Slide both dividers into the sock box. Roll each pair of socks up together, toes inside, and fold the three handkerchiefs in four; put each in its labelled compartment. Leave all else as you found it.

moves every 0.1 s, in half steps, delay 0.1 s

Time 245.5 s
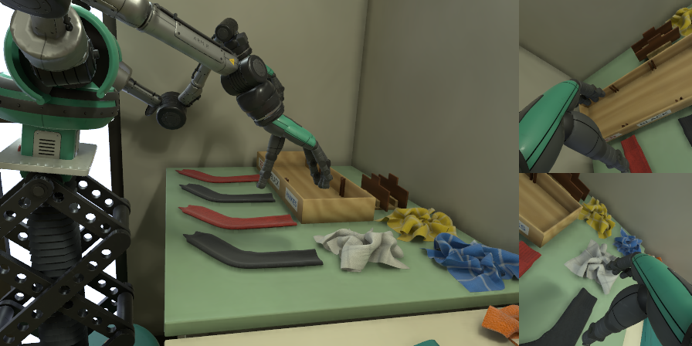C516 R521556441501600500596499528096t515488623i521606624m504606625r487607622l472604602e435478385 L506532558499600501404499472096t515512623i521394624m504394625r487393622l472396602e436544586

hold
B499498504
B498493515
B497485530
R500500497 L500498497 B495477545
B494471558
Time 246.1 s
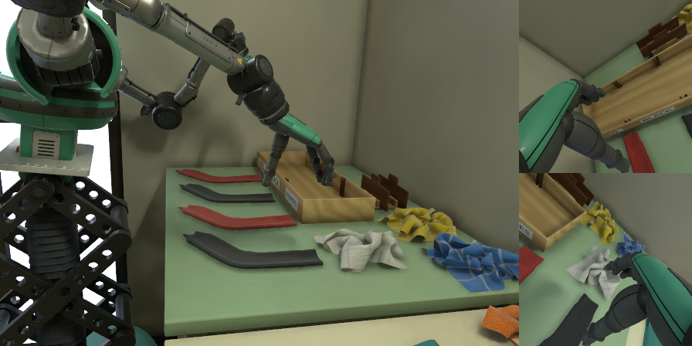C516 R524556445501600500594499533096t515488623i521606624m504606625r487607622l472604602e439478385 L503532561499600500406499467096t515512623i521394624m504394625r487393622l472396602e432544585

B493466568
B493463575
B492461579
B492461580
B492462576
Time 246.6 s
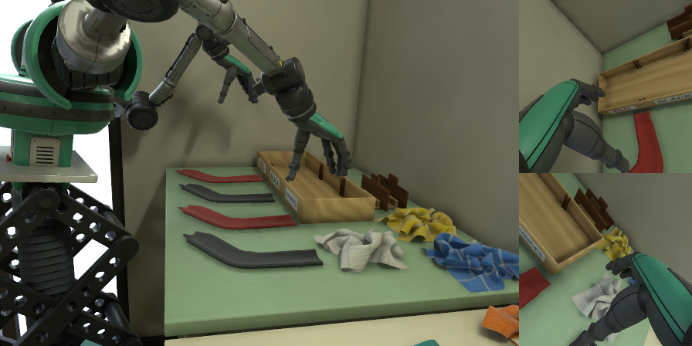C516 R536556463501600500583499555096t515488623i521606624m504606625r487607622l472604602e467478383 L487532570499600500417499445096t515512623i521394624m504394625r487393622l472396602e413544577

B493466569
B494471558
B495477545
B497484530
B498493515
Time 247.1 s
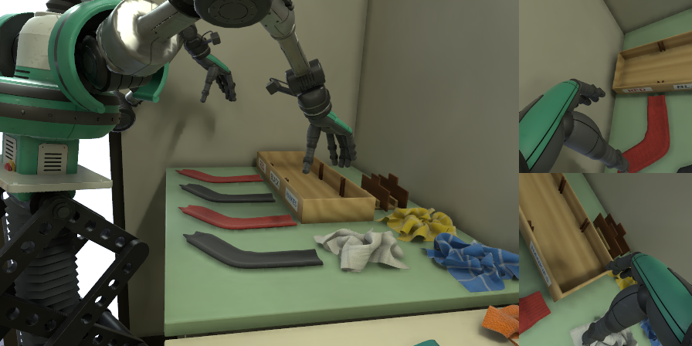C516 R542556479501600500570499571096t515488623i521606624m504606625r487607622l472604602e493478388 L472532574499600500430499429096t515512623i521394624m504394625r487393622l472396602e398544565

hold
hold
hold
hold
hold
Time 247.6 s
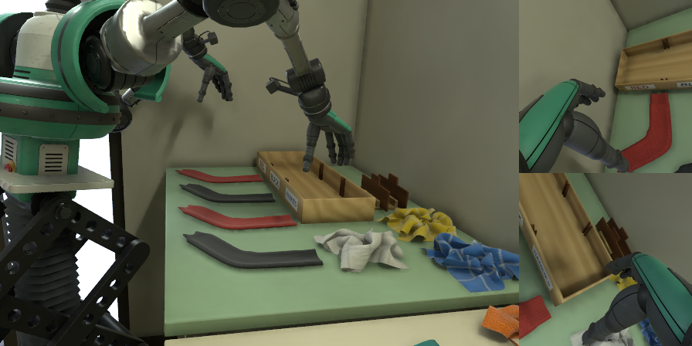C516 R542556481501600500569499572096t515488623i521606624m504606625r487607622l472604602e496478389 L470532575499600500431499428096t515512623i521394624m504394625r487393622l472396602e396544563

R500498500 L500502500
L499506502
Re493500502 L499514502e497510510
R500498500e489502502 L500524500e497516518
R500500500e485506504 L500532500e498524523
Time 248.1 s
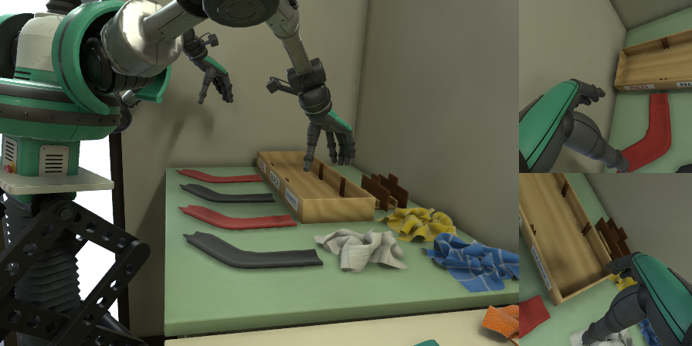C516 R542556481501600501569499572096t515488623i521606624m504606625r487607622l472604602e495478389 L471534575499600500431500428096t515512623i521394624m504394625r487393622l472396602e395544564

R502494501e483506503 L502532501e498524523
R500496500e482512501 L499538502499500502500e497528528
Re480518500 L500540500e496530529
Re480524500 L500542500e495532531
Re480528500 L500542500e495532531
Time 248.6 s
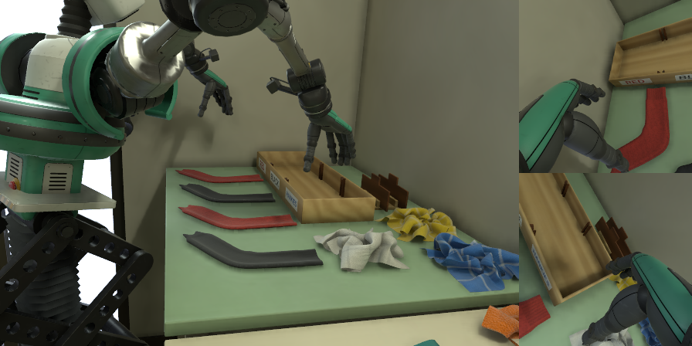C516 R542556481501600501569499572096t515488623i521606624m504606625r487607622l472604602e491480390 L471544575498600500431499428096t515512623i521394624m504394625r487393622l472396602e394551570

Re480532500 L500542500e496532532
Re481538499 L498540499e499532532
R500500500e484538498 L498534499e499528529
Re488534499 L498528499e498522526
Re490528500 L500522500e497516520
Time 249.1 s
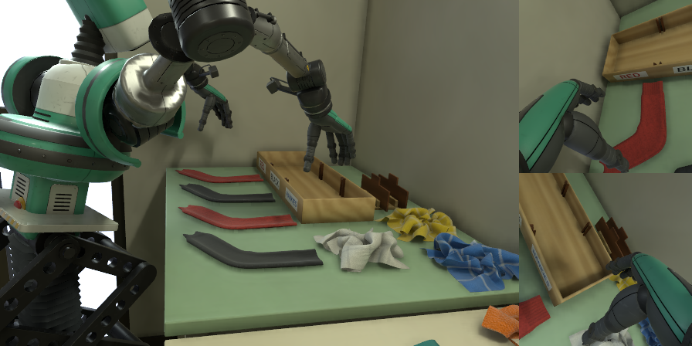C516 R542556481501600501569499572096t515488623i521606624m504606625r487607622l472604602e486489390 L471554575498600500431499428096t515512623i521394624m504394625r487393622l472396602e394559578

R500500500 L498516499e498512516
R500502500 L498508499501500498500e497506510
Le498500506
R500500500
hold
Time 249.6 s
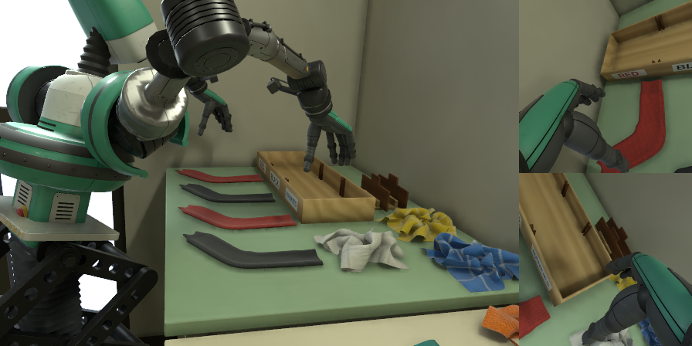C516 R542556481501600501569499572096t515488623i521606624m504606625r487607622l472604602e485493390 L471556575499600501431500428096t515512623i521394624m504394625r487393622l472396602e393562581

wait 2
L500500500
Ri501500500r500489501l500498501
Ri502500500m501500500r500458494l502476507
Ri502500500m502500500r502437467l506446496
Rm502500500r503450448l507440468
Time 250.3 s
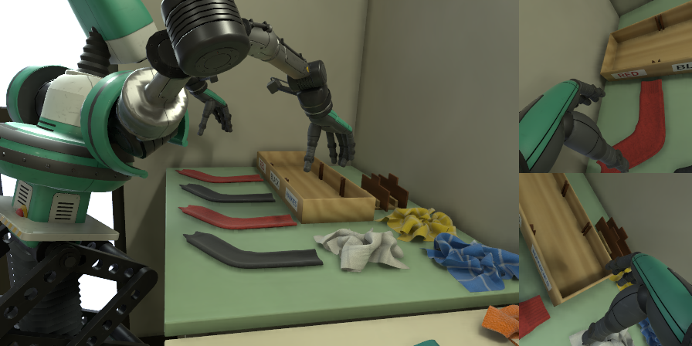C516 R542556481501600501569499572096t515488623i523605624m505606625r487576620l473588608e485493390 L471556575499600500431500428096t515512623i521394624m504394625r487393622l472396602e393561582

Rl505462455
Rl501489465
Rl500500486
Ri500498501r500501495l500501494
R508502509500504500500t500506501i500491501m500494500
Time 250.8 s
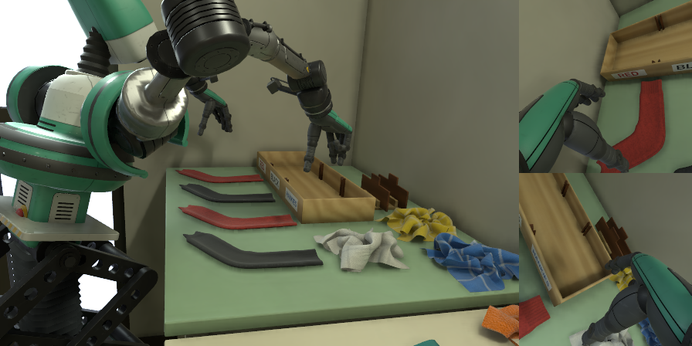C516 R542556481501600501569499572096t515488623i523606624m506606625r490539570l478538562e485493390 L471557575499600500431500428096t515512623i521394624m504394625r487393622l472396602e393561582

R522506521500508500500t500511501i500486501m500488500
R533508532500514500500t500512501i501488500m500488500
R538510536500516500500t500513500i501490500m500488500
R540510537500516500500t500512500i500489500m500488500e537486547
R540510537500516500500t500513500i500489500m500488500
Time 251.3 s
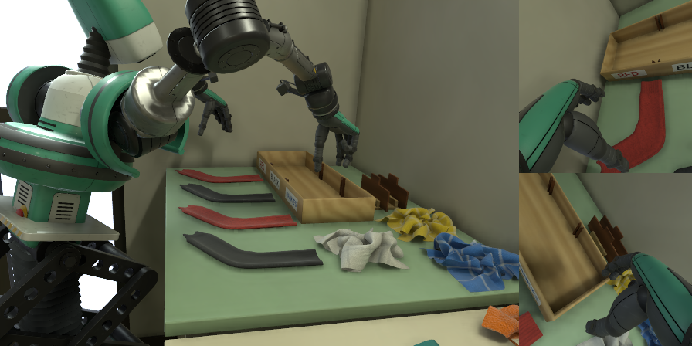C516 R549558487500600500576500565070t515504624i524588626m506590625r490540566l479539560e491492396 L471557575499600500431500428096t515512623i521394624m504394625r487393622l472396602e393561582

R540508540500518500500t500513500i500489500m500488500
R542508541501518498500t500510500i500495500m500493500
R545510543501518498500t500503500i500496500m500495500
R547510544501518498500t500502500m500496500
R547510544501520498500t500502500i500496500m500498500r500500499
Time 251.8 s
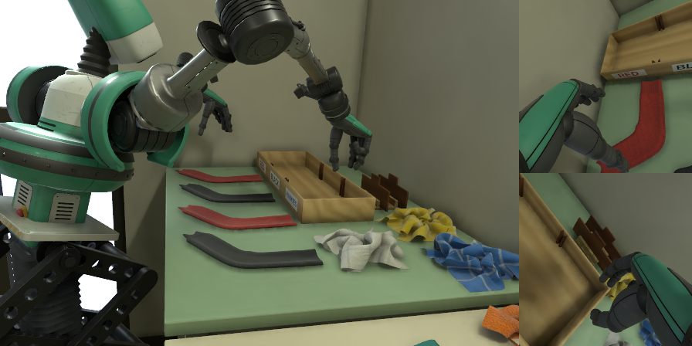C516 R559560498500600500584500553043t515518624i524575626m506576625r490540566l479539560e500489410 L471557575499600501431500428096t515512623i521394624m504394625r487393622l472396602e393562582

R547510544501520498500t501510499i499494499m500495499r500500497l501501498e530498567
R548510546501520498500t500502500i500499500m500498500r499500500l500501500e536516559
R547510544500520500500t500498500i500502500m500501500r500500501e537524555
R548512543500518500500m500502500l500500501e533528557
R545510543501518498500e530528554
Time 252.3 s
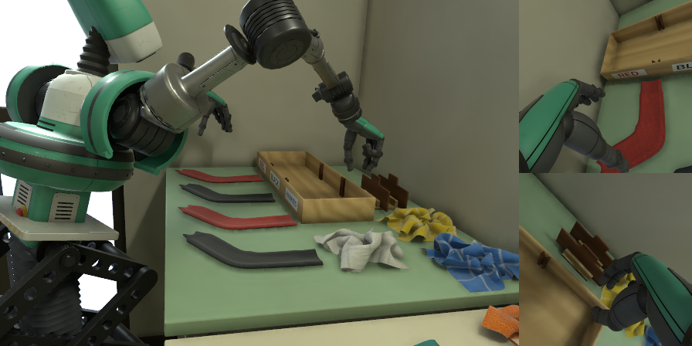C516 R571563509499600500592501538038t515521624i524573625m506574625r490540566l478539560e508490426 L471557575499600501431500428096t515512623i521394624m504394625r487393622l472396602e393561581

R543510542501518498500e529534551
R542508541501518498500e525532551
R541508538500516497500e521532553
R540508537500516497500e518532553
R538508536500516500500e515534553
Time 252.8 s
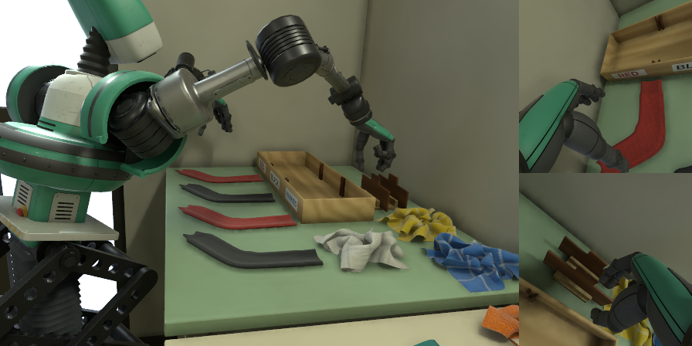C516 R582565520500600500597500525040t515519624i524574625m506574625r490540566l479539560e515498440 L471557575499600500431500428096t515512623i521394624m504394625r487393622l472396602e393561581

R537508535500514500500e512534554
R527508525500510500500e507528538
R512502514501506498500
hold
hold
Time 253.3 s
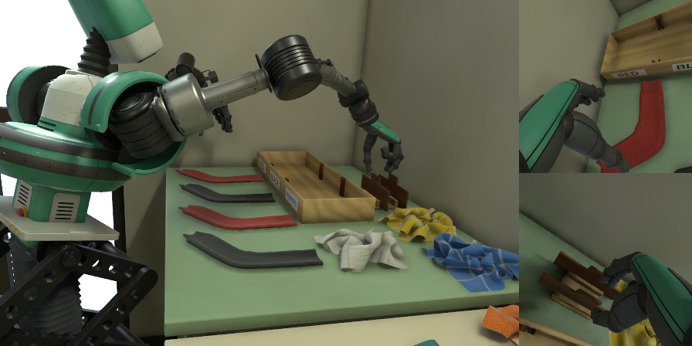C516 R588567526499600500599501515040t515519624i524574625m506574625r490540566l479539560e518505451 L471557575499600500431500428096t515512623i521394624m504394625r487393622l472396602e393562581

hold
hold
R500500500t500504500i500496500m500497500
R500504503t500505500i500495500m500496500
R498506506t500505500i500495500m500496500
R497508508t500504500i500495500m500496500e505512504
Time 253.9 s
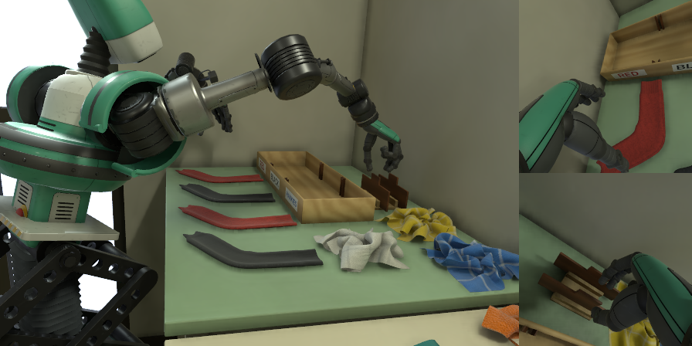C516 R588567526500600500599500515034t515522624i524571625m506572625r490540566l479539560e518505451 L471557575499600500431500428096t515512623i521394624m504394625r487393622l472396602e393561581

R498510506t500504500i500496500m500496500e506514502
R500512503t500501500i500499500m500499500e504512501
R499510504t500507498i500496499m500497499r500500499l500500499e503510500
R498510503t500502500i500499500m500498500r499500500l501500500
R499512502t500506499i500496499m500497499r500500499l500500499
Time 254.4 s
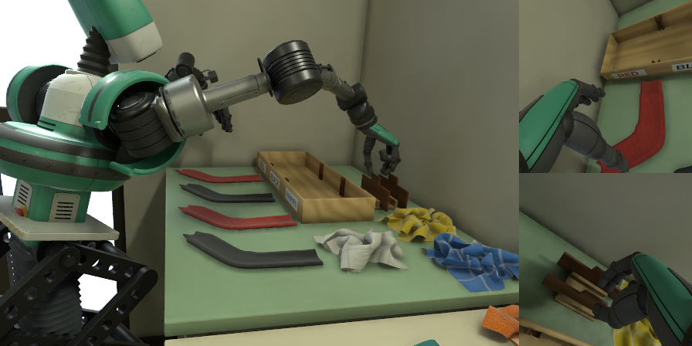C516 R588570527500600500599500515024t515528624i524566625m506567625r490540566l479539559e519508452 L471557575499600500431500428096t515512623i521394624m504394625r487393622l472396602e393561581

R500512500t501512497i499493498m500494498r500500497l500500497
R500512500t500498500i500501500m500501500r500500501l500500501
R498512499m500502501l500500501
R498512499t499492502m500503502r500500502
R500512500
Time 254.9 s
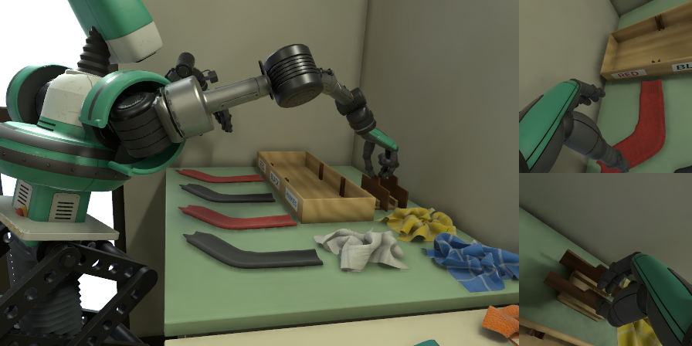C516 R588573528500600500599500515018t516531623i523563625m506565624r490540566l478539559e519509452 L471557575499600500431500428096t515512623i521394624m504394625r487393622l472396602e393561581

R500510500
R500510500
R498510499
R500510500
hold
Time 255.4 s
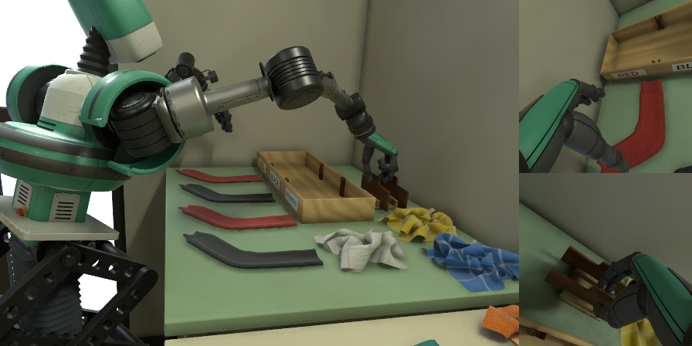C516 R588576528500600500599500515022t515528624i524565625m506566625r490540566l478539559e519510452 L471557575499600500431500428096t515512623i521394624m504394625r487393622l472396602e393561581

hold
R498498499
hold
hold
Rt500503500i500499500m500497500
Rt500505500i500496500m500495500
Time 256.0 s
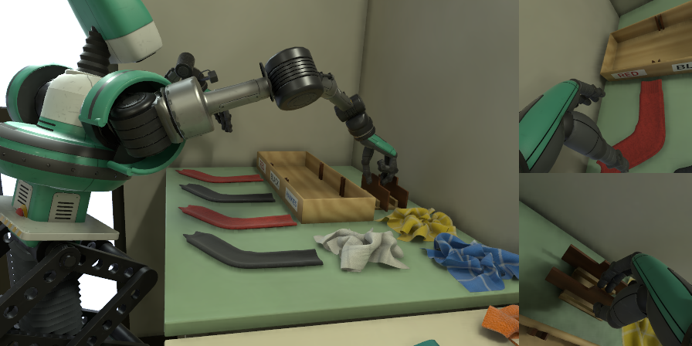C516 R588577528500600500599500515022t515528624i524565625m506566625r490540566l478539559e519510452 L471557575499600500431500428096t515512623i521394624m504394625r487393622l472396602e393561581

Rm500495500
Rt500504500i500496500m500495500
Rt500503500i500496500m500495500
Rt500503500i500496500m500495500
Rt500503500i500496500m500495500
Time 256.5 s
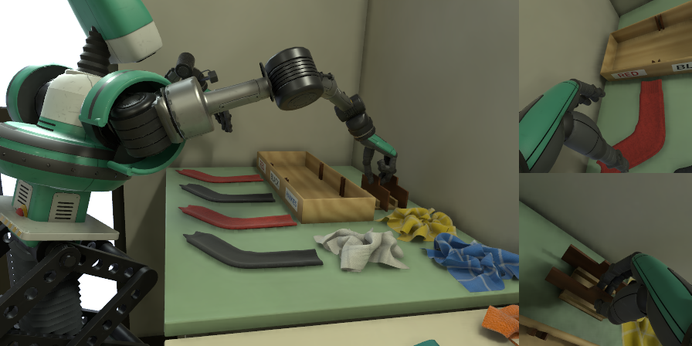C516 R588577528500600500599500515010t515534624i524560625m506558625r490540566l478539559e519510452 L471557575499600500431500428096t515512623i521394624m504394625r487393622l472396602e393561581

Rt500504500i500496500m500495500
Rt500504500i500496500m500495500
Rt500499500i500495500m500500499
Rt500502500i500499500m500498499
Rt501513496i499496498m500494497r500500498l501500499
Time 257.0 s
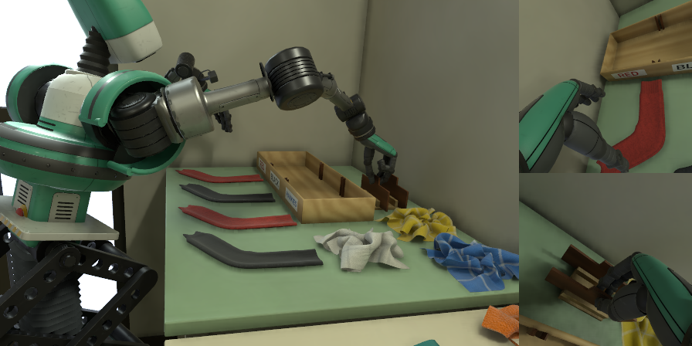C516 R588577528500600500599500515003t515536625i524554626m506554626r490540566l478539559e519510452 L471557575499600500431500428096t515512623i521394624m504394625r487393622l472396602e393561581

Rt502524491i498492496m499489495r500500497l501500497
Rt503529486i497488494m499486492r500500497
Rt503527487r500500497l501500497
Ri497488495m500485492r500500497
Rt504527488r500500497l500500498
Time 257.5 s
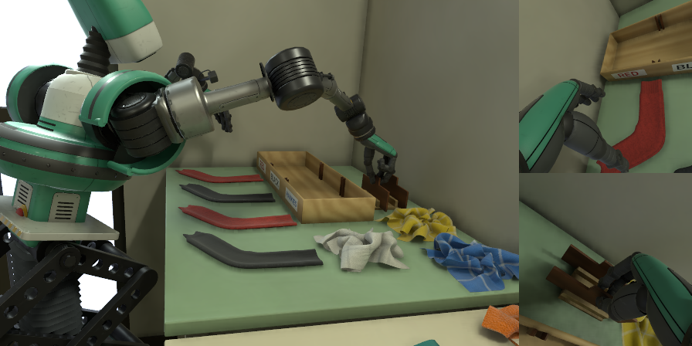C516 R588577528500600500599500515000t515539624i524553625m502552625r490540563l479539556e520510452 L471557575499600500431500428096t515512623i521394624m504394625r487393622l472396602e393561581

Rt503527488r500500497l500500498
hold
Rr500501497l500501498
hold
hold
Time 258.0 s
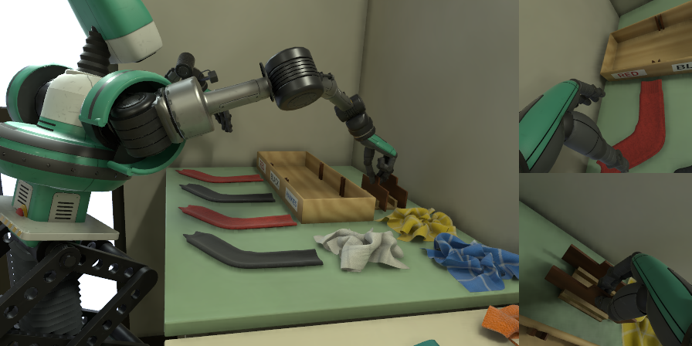C516 R588577528500600500599500515000t516538624i524553625m509552625r490540558l479540553e519510452 L471557575499600500431500428096t515512623i521394624m504394625r487393622l472396602e393561581

Rr500501499l500501499
hold
R499498502
Rr499501499l500501499
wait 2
R500486500
R500474500
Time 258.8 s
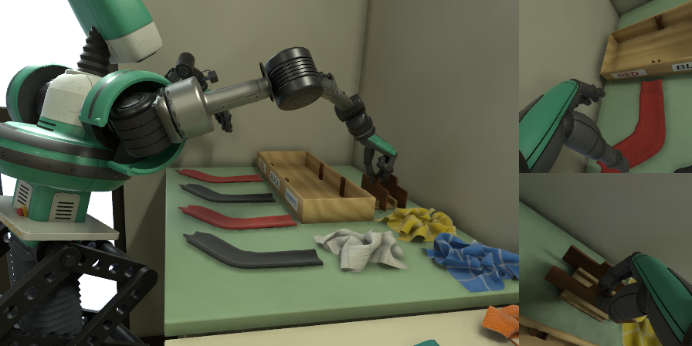C516 R588577528500600500599500515000t516538624i524553625m509552625r490542556l478542551e519510452 L471557575499600500431500428096t515512623i521394624m504394625r487393622l472396602e393561581

R500464500
R498462499m496485491r500501500
R498460499
R500460500
R500460500
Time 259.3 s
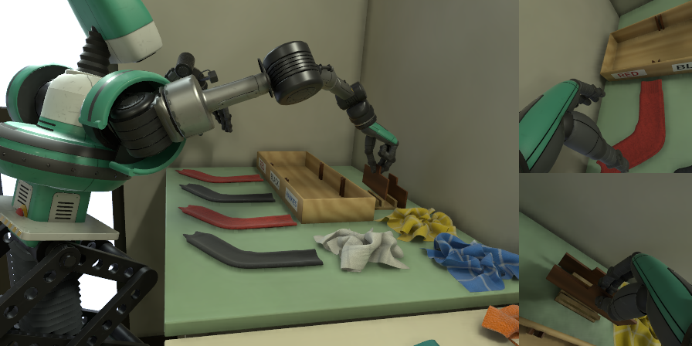C516 R588568528500600500599500515000t516539624i524553625m506552625r490543556l478542551e519507452 L471557575499600500431500428096t515512623i521394624m504394625r487393622l472396602e393561581

R499460502e496494495
R500462500e502504494
R501462498
R501466498
R499468502
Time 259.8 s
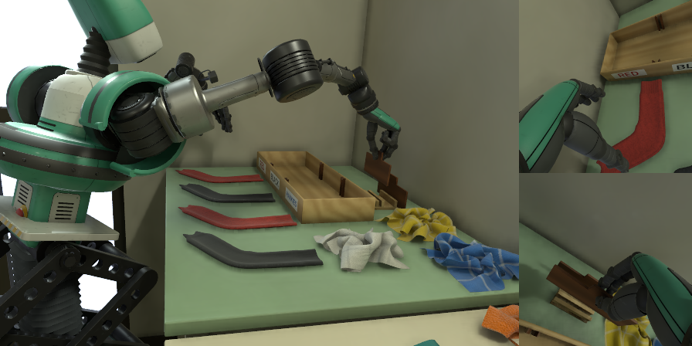C516 R588559528500600500599500515000t516539624i524553625m506552625r490543556l478542551e518507451 L471557575499600500431500428096t515512623i521394624m504394625r487393622l472396602e393562582

R497480500
hold
hold
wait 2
B500500502
B497497510
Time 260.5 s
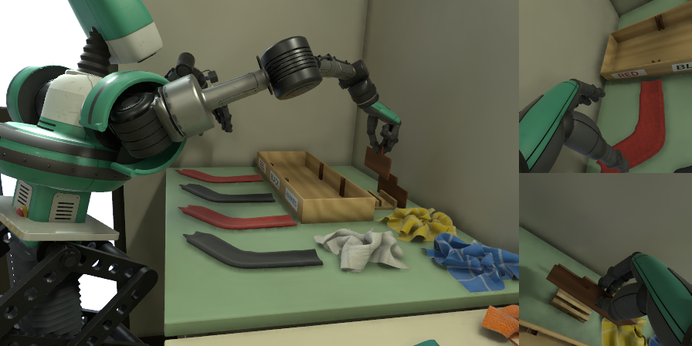C516 R588555528500600500599500515000t516539624i524553625m506552625r490543556l478542551e518505451 L471557575499600500431500428096t515512623i521394624m504394625r487393622l472396602e393561581

R500498500 B493491526
B489484544
B486479559
B484476567
B483476569
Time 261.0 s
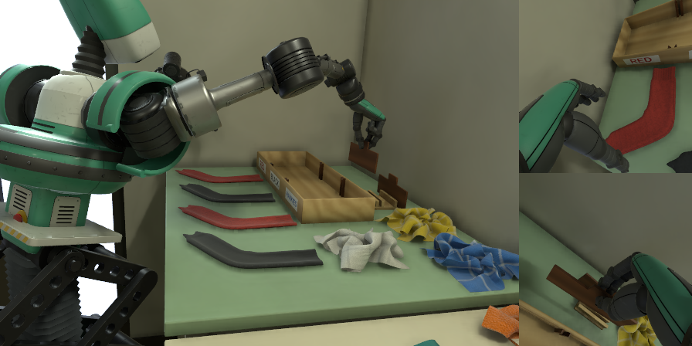C516 R579555545500600500596500528000t516539624i524553625m505552625r490543556l478542551e520505458 L457557576499600500441500419096t515512623i521394624m504394625r487393622l472396602e382561574

B485478563
B487482552
B491487536
B495494518
hold
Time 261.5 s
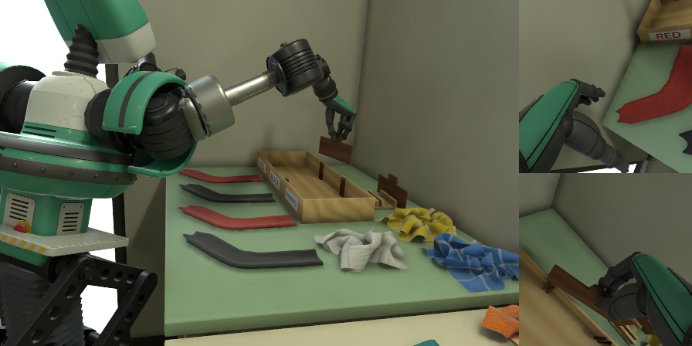C516 R564555565500600500589500545000t516539624i524553625m505552625r490543556l478542551e521505471 L439556574499600500456500410096t515512623i521394624m504394625r487393622l472396602e363562558

hold
hold
hold
hold
R493500502500492500500
